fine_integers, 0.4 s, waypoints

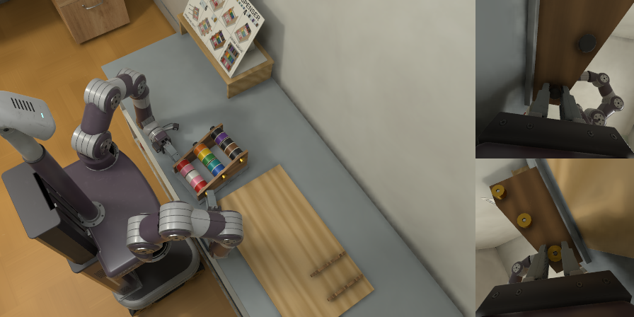R 334 -100 58, 38 91 -17, -25 -8 -96, 27. L 308 103 58, 12 -99 -7, -1 -7 100, 23. Base. Camera 86 -603 1548, 26 35 -90, 83 -55 2
33381,-9958,5779,-16702,5161,-1387,2736,30777,10252,5781,16359,810,1018,2342,0,0,0

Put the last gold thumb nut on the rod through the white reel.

33379,-9848,5783,-16724,5162,-1386,0,30758,10171,5701,15814,-6211,7367,0,7,7,0
